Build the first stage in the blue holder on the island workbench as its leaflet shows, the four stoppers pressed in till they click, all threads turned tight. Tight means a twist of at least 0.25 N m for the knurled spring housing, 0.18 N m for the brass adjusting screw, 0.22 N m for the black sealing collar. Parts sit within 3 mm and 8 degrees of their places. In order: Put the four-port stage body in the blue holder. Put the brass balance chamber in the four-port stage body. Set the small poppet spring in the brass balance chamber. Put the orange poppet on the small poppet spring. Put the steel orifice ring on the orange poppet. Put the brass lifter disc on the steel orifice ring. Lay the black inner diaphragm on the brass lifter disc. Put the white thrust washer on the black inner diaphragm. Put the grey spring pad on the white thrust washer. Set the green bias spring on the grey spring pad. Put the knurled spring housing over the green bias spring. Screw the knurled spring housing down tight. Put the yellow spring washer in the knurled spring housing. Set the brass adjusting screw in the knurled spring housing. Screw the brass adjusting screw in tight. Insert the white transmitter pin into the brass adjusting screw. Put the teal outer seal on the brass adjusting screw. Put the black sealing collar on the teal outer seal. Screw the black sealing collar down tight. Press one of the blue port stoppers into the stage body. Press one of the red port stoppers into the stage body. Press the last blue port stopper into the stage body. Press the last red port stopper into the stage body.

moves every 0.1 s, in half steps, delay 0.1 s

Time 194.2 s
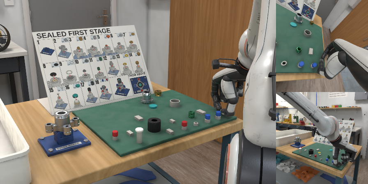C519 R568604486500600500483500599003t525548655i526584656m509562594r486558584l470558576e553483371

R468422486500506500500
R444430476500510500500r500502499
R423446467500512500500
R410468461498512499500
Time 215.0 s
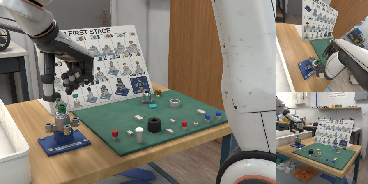C519 R449573438500600500538500592017t524539655i524594656m509562605r486558594l469556584e522477348

hold
hold
Rt500499503i500502504m500500503
Rt500488513i500516516m499503522
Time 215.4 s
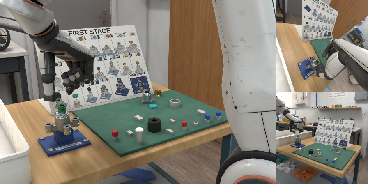C519 R449573438500600500539500592017t524539655i524594657m509562605r486558594l470555585e522477348

Rt500471522i502535522m498527555
Rt499455517i507546514m499560565
Rt498460506i507535503m501573545
Ri507513499m502557516
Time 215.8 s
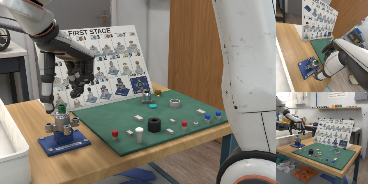C519 R449573438500600500538500592099t523501678i528639679m507603672r486558594l470555585e522477348

Rt498490498i504505499m502532501
Rt499496499
hold
R502496501t500503501i500495501m500497500
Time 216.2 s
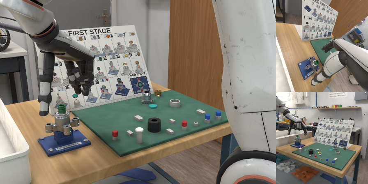C519 R449573438500600500538500592136t521484675i534649677m509649678r486558594l470555585e522477348

R509490508t500509501i500489501m500491500
R520482521500498500500t500512501i500486500m500487500
R536488543500494500500t500512500i500489500m500488500
R553500565500492500500t500511500i500489500m500488500
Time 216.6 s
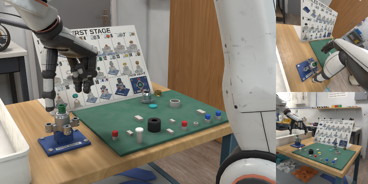C519 R452571442500600500537500593120t521495677i534635678m509638678r486558594l470555585e523477348

R564512577500490500500t500512500i500487500m500488500
R567514579502490501500t500513500i500488500m500488500
R567514579502490501500t500512500i500488500m500488500
R566514581502490501500t500511500i500488500m500488500
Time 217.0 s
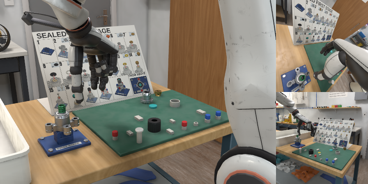C519 R465573458500600499530501595089t521510677i534620678m509622678r486558594l470555585e526477351

R568516582503490499500t500510500i500488500m500488500
R566516581504490501500t500510500i500488500m500488500
R566514578504492501500t500510500i500489500m500488500
R566514578503492499500t500509500i500495500m500490500
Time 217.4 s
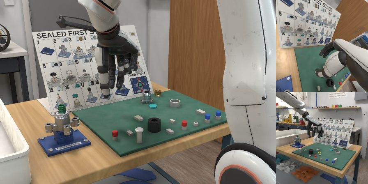C519 R480577478500600499522501598057t521525677i534602678m509605678r486558594l470555585e527479360

R568516582503490499500t500509500i500496500m500495500
R568516582504490501500t500500499m500499500
R566516581504490501500t500503499i500495499m500497499r500500497l500501497
R565514580503490499500t500502500i500499500m500499500r500499500l500501500
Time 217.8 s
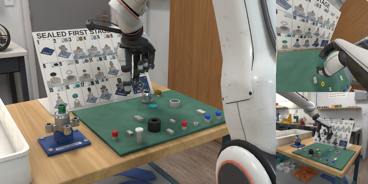C519 R494581495500600499514501599047t521530676i534598678m509599678r486558593l470555584e529482370

R565518580503492499500t500503500i500499500r500499500
R560520572504492501500t500505500i500499500m500499500r500501497l501500498
R547524556504494501500t500499500i500501500m500501500r500500501l500499501
R528522533504496501500t500500501
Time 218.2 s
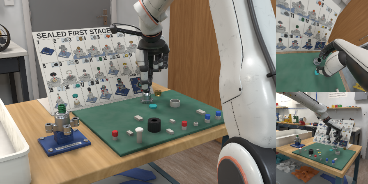C519 R506585510500600499508501600041t521535676i534597678m509598678r486557591l470556583e530487380

R514516514
hold
hold
hold
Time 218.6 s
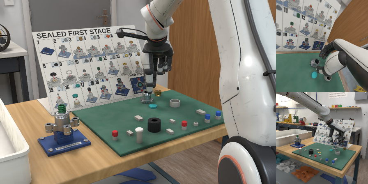C519 R509588513500600500507500600043t521534677i534598678m509599678r486557594l469555585e531489383

R498498499500500500500
hold
hold
hold
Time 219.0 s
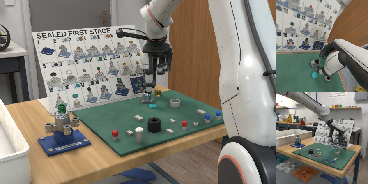C519 R508588513500600500507500600043t521534677i534598678m509599678r486557594l469555585e531489383

hold
hold
R499498497
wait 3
R492506497
R485516497
R487522498
R494522498
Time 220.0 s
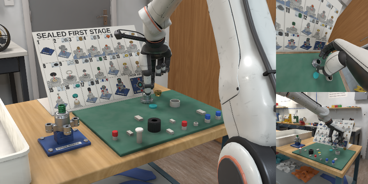C519 R506590513500600500507500600043t521534677i534598678m509599678r486557594l469555585e530490384

R499518497
R501514498
R501506498
hold
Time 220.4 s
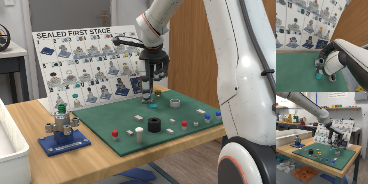C519 R505595513500600500507500600043t521534677i534598678m509599678r486557594l469555585e530491385

hold
Rt500504499i500498500m500498500
Rt500506499i500496500m500496500
Rt500506500i500496500m500496500
Ri500496500m500496500
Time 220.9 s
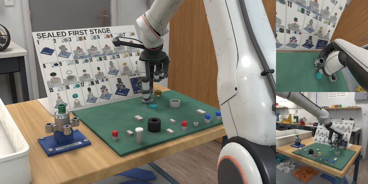C519 R506595513500600500507500600036t522538676i534595678m509596678r486557594l469555585e530491385

Rt500503500i500496500m500496500
Rt500504500i500496500m500496500
Rt500504500i500495500m500496500
Rt500504500i499500500m500501500
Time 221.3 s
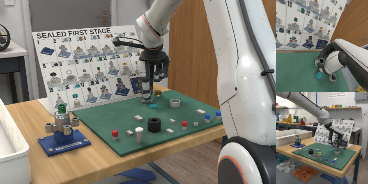C519 R506595513500600500507500600028t522543677i534591678m509592678r486557594l469555585e530491385

Rt499500500i500499500m500499500
Rt500504499i500497499m500497499r500501499l501501499
Rt501509497i500494498m500495498r500500496l501501496
Rt501512497i499493498m500494498r500500496
Rt501511497r500500496l501501496
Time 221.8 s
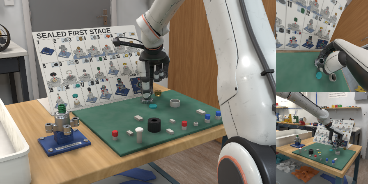C519 R506595513500600500507500600024t522545676i534590678m509591677r486557591l470556582e530491385

Rt501511497r500500496l501501496
Rr500500496
Rr500501496l500501497
Rr499501496l500501497
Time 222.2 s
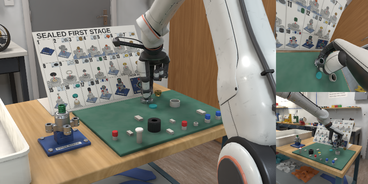C519 R506595513500600500507500600024t522545676i534590678m509591678r486557586l470557578e530491385

R499496497
R495484489500498500500r499501496l500501497
R484470477
R467460456500494500500r500502497l500501497
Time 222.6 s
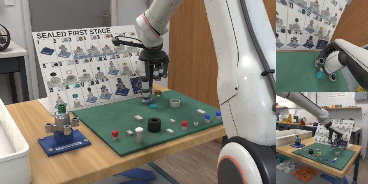C519 R505593511500600500506500600024t522545676i534590678m509591678r486558582l469559574e530490385

R450458435500490500500
R442460422500488500500
R438464417500488500500r499502499
R439468418498488499500
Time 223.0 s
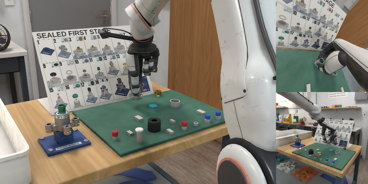C519 R494585498500600501499499600024t522545676i534590678m509591678r486560580l469559572e529484374

R438468417497488501500
R438466420497488501500
R439466418497488501500
R439468418497488501500
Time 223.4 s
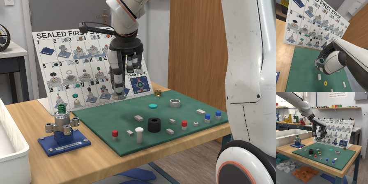C519 R481579480501600501491499600024t522545676i534590678m509591678r485561579l469559572e530478360

R438468417497488501500
R436466416497488501500
R438466417497488501500
R438466417496488502500
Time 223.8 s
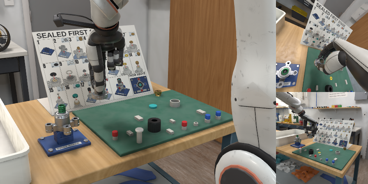C519 R467572463501600501482499598024t522545676i534590678m509591678r485561579l469559572e532476349

R438468420496488502500
R442472422497488501500
R444476426497488501500
R457488442497490501500
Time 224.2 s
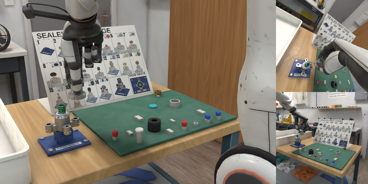C519 R454566446501600501474499596024t522545676i534590678m509591678r485561579l469559572e535474342

R471502461
R486506481
hold
hold
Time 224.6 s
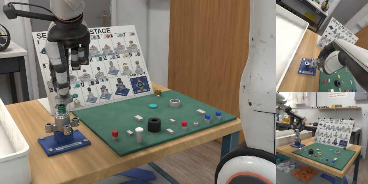C519 R448566439501600500471500596024t522545676i534590678m509591678r485561579l469559572e536474340

hold
hold
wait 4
R503498499
hold
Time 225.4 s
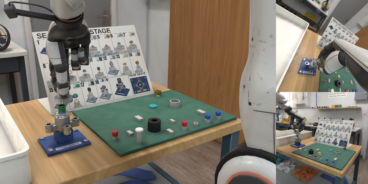C519 R449566439500600500471500596024t522545676i534590678m509591678r485561579l469559572e536474340

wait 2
R494510498
R486522496
R489532495
R498530496
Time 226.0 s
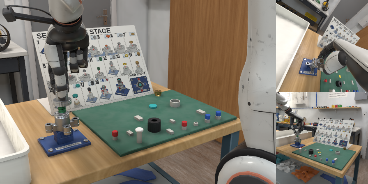C519 R447569439500600500470500596024t522545676i534590678m509591678r485561579l469559572e535474341

R503518499
hold
hold
hold
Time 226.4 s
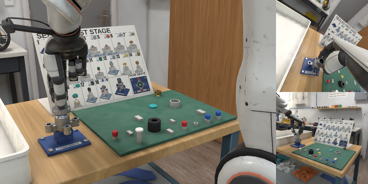C519 R447573438500600500471500596024t522545676i534590678m509591678r485561579l469559572e534475342

hold
R501500498
hold
R503502499
hold
R503502499
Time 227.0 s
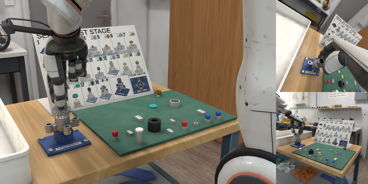C519 R447574438500600500471500596024t522545676i534590678m509591678r485561579l469559572e533475342

hold
R501502498m499494498
R503502499
R503502499
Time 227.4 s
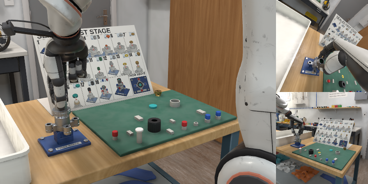C519 R446574438500600500471500596024t522545676i534590678m509591678r485561579l469559572e533475342

R503498499
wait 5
R503498502500508500500
R503498502499520502500
R502498501499544502500
